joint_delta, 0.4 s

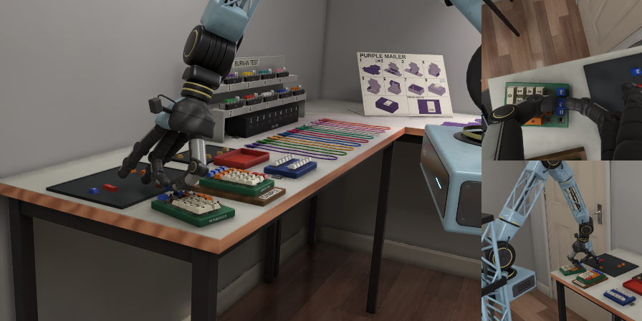R joints 18 32 5 122 44 28 -22, 636 -32 38, 17 34 -93, 86 -51 -3, 10, tips 0 -19 158, 30 111 167, 0 15 160, -30 111 167. Torso joints 455. Camera 286 900 340, 21 -95 -24, -97 -23 4

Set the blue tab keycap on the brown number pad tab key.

R508506513508516473484490t500503499i500501499m500497498r500501499
